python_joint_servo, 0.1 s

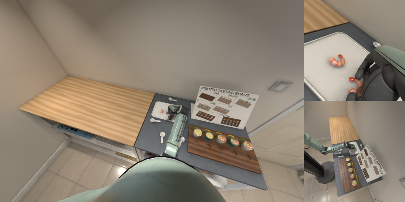R joints 9 19 91 22 -79 -18, 675 11 5, -5 17 -98, 97 25 -1, 19, tips 23 29 128, 23 83 130, 8 51 86, -13 48 76. Torso joints 687. Base. Camera 107 21 787, 66 18 -73, 26 -96 0
arm.servo_j([0.153, 0.325, 1.593, 0.376, -1.378, -0.312])
arm.gripper.move(0.019)
arm.move_thumb(0.023, 0.029, 0.128)
arm.move_index(0.023, 0.083, 0.130)
arm.move_middle(0.008, 0.051, 0.086)
arm.move_ring(-0.013, 0.048, 0.076)
torso.move(0.687)
base.move(0.000, 0.000, 0.000)

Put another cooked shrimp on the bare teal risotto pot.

arm.servo_j([0.159, 0.326, 1.623, 0.370, -1.405, -0.294])
arm.gripper.move(0.003)
arm.move_thumb(0.023, 0.034, 0.127)
arm.move_index(0.024, 0.076, 0.128)
arm.move_middle(0.008, 0.052, 0.082)
arm.move_ring(-0.013, 0.048, 0.074)
